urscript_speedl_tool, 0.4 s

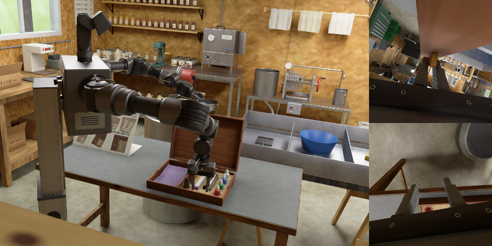R 110 736 1311, 1 100 8, -98 0 18, 50. L 181 566 1906, 78 49 -39, 34 19 92, 10. Base. Camera 924, 2 32 95, 100 -6 0

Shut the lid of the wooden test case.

speedl(in_tool([0.000, 0.000, 0.000, 0.00, 0.00, 0.00]), a=5) # right
rq_move(139) # right
speedl(in_tool([0.001, -0.126, 0.001, -0.20, 0.01, 0.34]), a=5) # left
rq_move(238) # left
set_base([0.000, 0.000, 0.000])
